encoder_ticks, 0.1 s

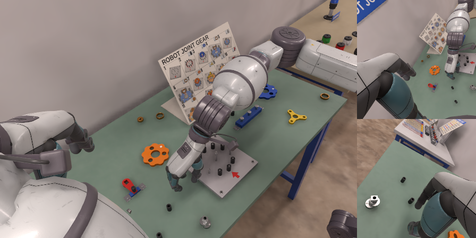R joints 134 10 -90 97 81 -58 29, 666 287 88, 0 -2 -100, 46 89 -2, 19, tips 22 30 153, 23 86 155, 9 54 93. L joints 149 60 -56 61 104 -115 -35, 669 560 478, 0 1 -100, -61 79 0, 119, tips 21 14 152, 30 -130 154, 6 -130 154. Torso joints 279. Base. Camera 380 644 820, 45 -56 -70, -83 -55 -9
3572,2164,1028,3149,2972,1383,2375,19,22,30,153,23,86,155,9,54,93,3747,2726,1405,2746,3228,737,1654,119,21,14,152,30,-130,154,6,-130,154,279,0,0,2048

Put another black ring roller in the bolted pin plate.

3566,2074,1020,3070,2939,1395,2408,20,22,30,153,23,86,155,9,54,93,3748,2727,1406,2747,3229,737,1655,119,21,14,152,30,-130,154,6,-130,154,279,0,0,2048
